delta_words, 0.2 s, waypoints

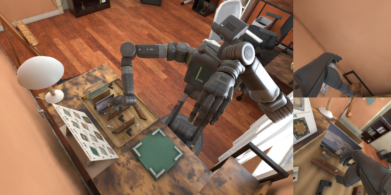R -113 1076 681, 0 100 0, -65 0 76, 38, tips 15 20 124, 24 73 125, 6 73 125, -10 40 66, -21 39 59. L 184 435 266, -33 81 -49, 46 59 67, 96, tips 15 12 123, 21 -106 124, 4 -106 125, -13 -107 122, -28 -104 102. Base. Camera 1145, 7 81 59, 100 -8 0

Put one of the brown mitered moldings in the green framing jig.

R left 1 down 14 close 1t500500500i500499500m500500500r500500499l500500500 L right 1 up 1 away 1 B500500500
